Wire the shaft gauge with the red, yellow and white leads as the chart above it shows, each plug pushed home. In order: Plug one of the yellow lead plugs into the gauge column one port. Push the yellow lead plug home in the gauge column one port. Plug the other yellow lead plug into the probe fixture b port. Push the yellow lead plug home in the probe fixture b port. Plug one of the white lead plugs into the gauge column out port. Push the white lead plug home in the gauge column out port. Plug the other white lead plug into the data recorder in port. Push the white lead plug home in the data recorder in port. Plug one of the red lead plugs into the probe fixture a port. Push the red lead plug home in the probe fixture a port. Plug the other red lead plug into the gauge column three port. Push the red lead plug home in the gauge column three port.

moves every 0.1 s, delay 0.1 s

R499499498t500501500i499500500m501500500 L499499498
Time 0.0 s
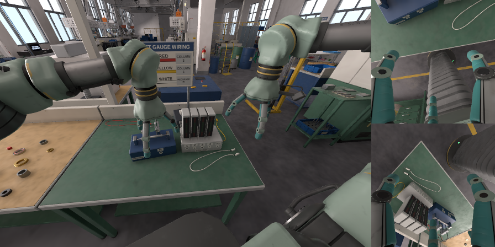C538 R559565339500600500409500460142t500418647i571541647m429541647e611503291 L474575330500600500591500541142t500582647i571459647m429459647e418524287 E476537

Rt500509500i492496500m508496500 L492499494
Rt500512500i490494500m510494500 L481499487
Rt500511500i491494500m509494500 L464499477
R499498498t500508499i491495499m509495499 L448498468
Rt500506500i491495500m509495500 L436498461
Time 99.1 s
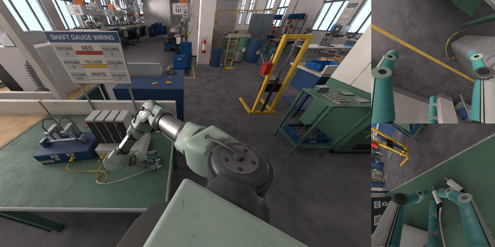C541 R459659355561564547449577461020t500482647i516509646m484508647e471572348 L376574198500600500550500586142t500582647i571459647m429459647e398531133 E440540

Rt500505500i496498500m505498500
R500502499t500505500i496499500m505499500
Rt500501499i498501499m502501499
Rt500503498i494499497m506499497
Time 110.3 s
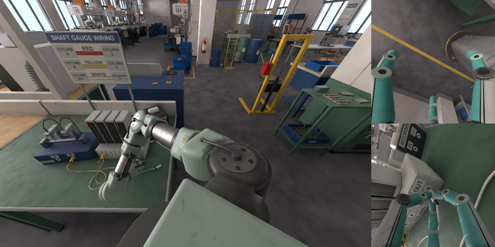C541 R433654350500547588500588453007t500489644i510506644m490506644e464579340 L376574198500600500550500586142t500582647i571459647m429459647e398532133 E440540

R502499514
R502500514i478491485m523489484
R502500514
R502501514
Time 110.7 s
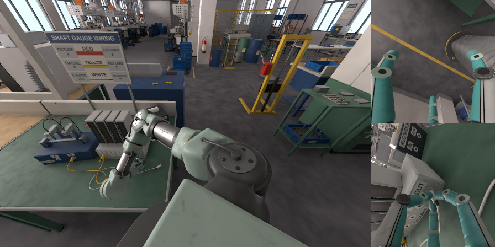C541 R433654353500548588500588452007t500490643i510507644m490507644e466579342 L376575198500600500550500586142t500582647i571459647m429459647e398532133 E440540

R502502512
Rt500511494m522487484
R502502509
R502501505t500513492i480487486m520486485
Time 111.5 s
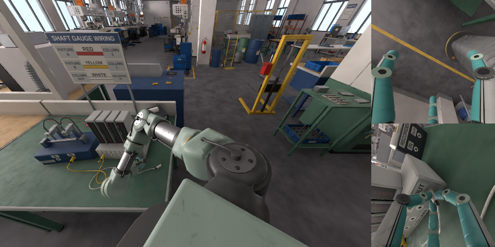C541 R433654354500547588500588453008t500489644i511506644m490507644e466579343 L375575199500600500550500586142t500582647i571459647m429459647e397531134 E440540

R502498498t500499500i501502500m499502500
R502494498
R502489497t500500499
R501483495t500500499m500500499
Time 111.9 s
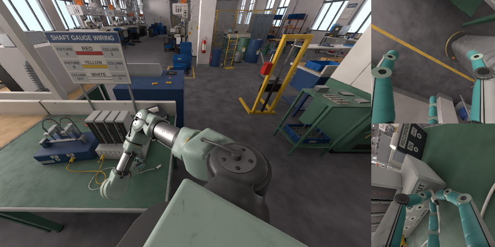C541 R433654353500547588500588453012t500488644i512508644m488508645e465579342 L376574198500600500550500586142t500582647i571459647m429459647e398532133 E440540

R501477490499500501500
R501473483495500500500m501499499e496480502
R502471476490500500500t500498501m499500500e498476504
R502474469486500500500t500495502i502500501m497501501
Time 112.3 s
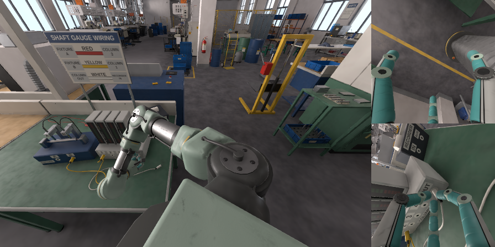C541 R433648350500548588500588452013t500488643i513509644m488509644e464574342 L376574198500600500550500586142t500582647i571459647m429459647e398532133 E440540

R502478467484500500500t500494503i503501502m496501502
R502485472486500500500t500495502i504501502m496501502
R501490480490500500500
R501494488t500498501i502501501
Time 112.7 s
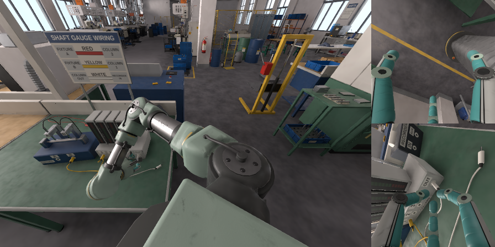C541 R433642341500560580500580440020t500482646i515509646m484510646e464567343 L376574198500600500550500586142t500582647i571459647m429459647e398532133 E440540

hold
hold
hold
hold
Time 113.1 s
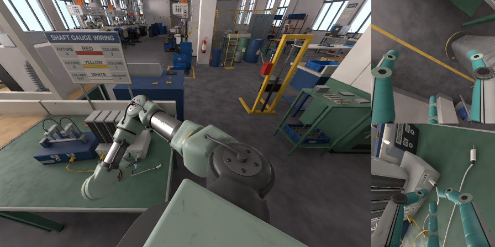C541 R433641338500564577500577436023t500480647i517510646m483510646e464565343 L376574198500600500550500586142t500582647i571459647m429459647e398532133 E440540

R502499500500501500500
R505501500500506500500
R510503499500512500500
R515506497500521500500
R520508496500528500500
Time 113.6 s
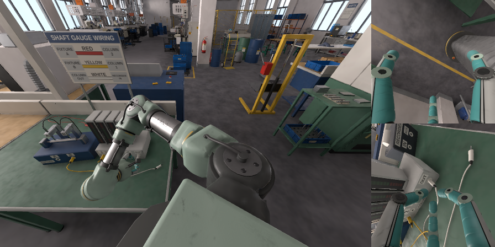C541 R434641338503564577497577436023t500480647i517510647m483510646e463565342 L376574198500600500550500586142t500582647i571459647m429459647e398532133 E440540

R522509496500534500500e488500488
R524510496500536500500
R525510496500537500500
R525510496499536500500
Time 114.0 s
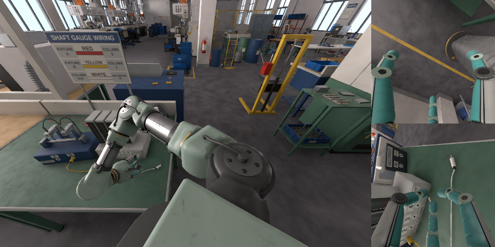C541 R440644336526564572478577440023t500480647i517510647m483510646e459564339 L376574198500600500550500586142t500582647i571459647m429459647e398532133 E440540

R523509496500534500500
R521508497500530500500
R517506497500524500500
R513504498500518500500
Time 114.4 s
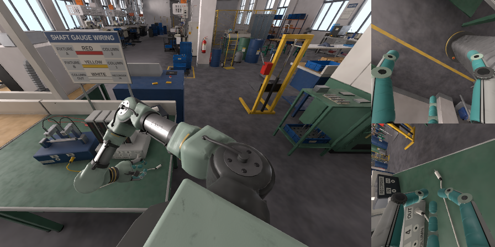C541 R448647335550564558458577451023t500480647i517510647m483510646e458564338 L376574198500600500550500586142t500582647i571459647m429459647e398531133 E440540

R509502499500512500500
hold
hold
hold
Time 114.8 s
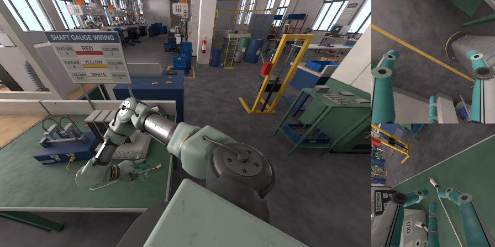C541 R451648334559564549451577459023t500480647i517510647m483510646e458565338 L376574198500600500550500586142t500582647i571459647m429459647e398531133 E440540

hold
R501499500499499501500
hold
hold
hold
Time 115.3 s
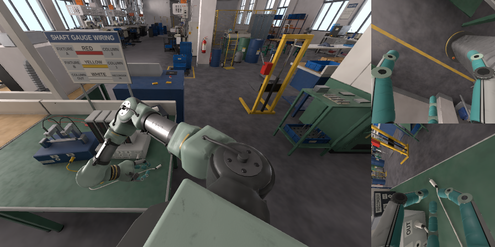C541 R451648334559565549451576459023t500480647i517510647m483510646e459565339 L376574198500600500550500586142t500582647i571459647m429459647e398531133 E440540

hold
R507501505500501500500
R512503510e511507510
R520507517501502500500
R525511521
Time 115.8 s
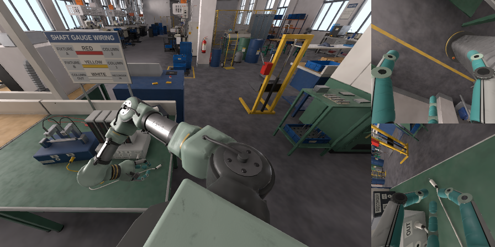C541 R452649335559565549450576459023t500480647i517510647m483510646e460565340 L376574198500600500550500586142t500582647i571459647m429459647e398531133 E440540

R526514522501502500500
R525517520
R519517516
R514518511500501500500
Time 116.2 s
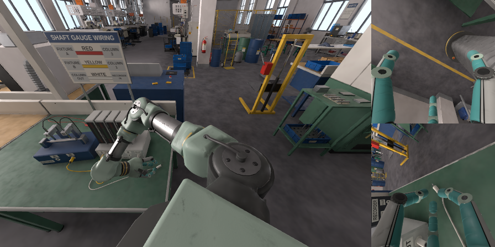C541 R458652340560564548450577460023t500480647i517510647m483510646e466568345 L376574198500600500550500586142t500582647i571459647m429459647e398531133 E440540

R508516506
R504513503
R502510501
R501507501t500504500i497498500m503498500
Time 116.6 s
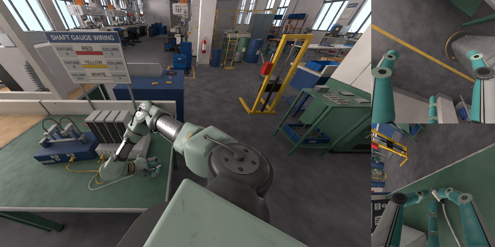C541 R462657343560564548449577460023t500480647i517510647m483510646e469573346 L376574198500600500550500586142t500582647i571459647m429459647e398532133 E440540

R501505500t500505500i496497500
R501503499t500505500i496498500m504498500
R501503499t500505500i496499500m504499500
R500502499t500505500i496499500
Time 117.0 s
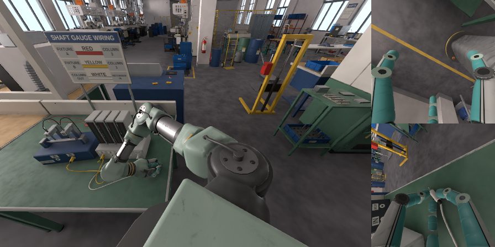C541 R462660344560564548449577461016t500484647i514507646m485507646e469574346 L376574198500600500550500586142t500582647i571459647m429459647e398532133 E440540

Rt500505500i496500501m504500501
Rt500501499i498501499m502501499
Rt500503498i494500497m505500498
Rm506500497
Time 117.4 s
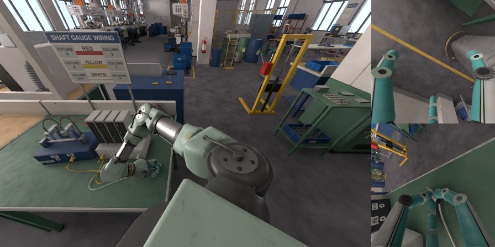C541 R461660343560564548449577461008t500490647i512504647m488504646e468575345 L376574198500600500550500586142t500582647i571459647m429459647e398532133 E440540

Rt500504498i492499497m507499497
Rt500503499i493499498m507499498
R502497500
R502493500
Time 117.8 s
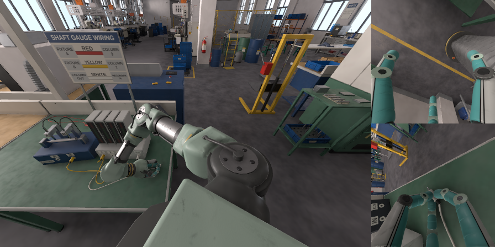C541 R461660343560564548449577461006t500491645i511503646m488504645e468575345 L376574198500600500550500586142t500582647i571459647m429459647e398531133 E440540

R502486500
R501480500t500501500i493499497m507499497
R501481500
Ri492499497
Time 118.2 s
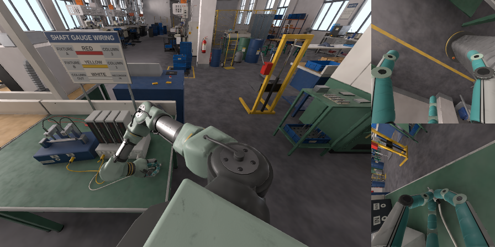C541 R462658343560564547449577461005t500492645i511504646m488504646e468572346 L376574198500600500550500586142t500582647i571459647m429459647e398531133 E440540

hold
hold
hold
Ri492499496m508499497
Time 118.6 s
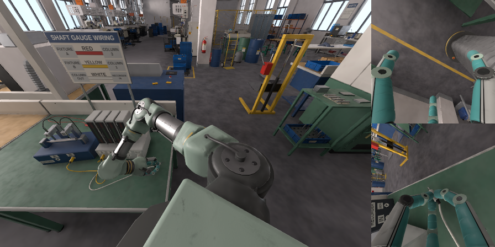C541 R461655343560564547449577460005t500492645i511504646m488504646e468570346 L376574198500600500550500586142t500582647i571459647m429459647e398532133 E440540

R502499501500499500500
R507498506500494500500
R515497512500488500500
R524495522500479500500e527500520
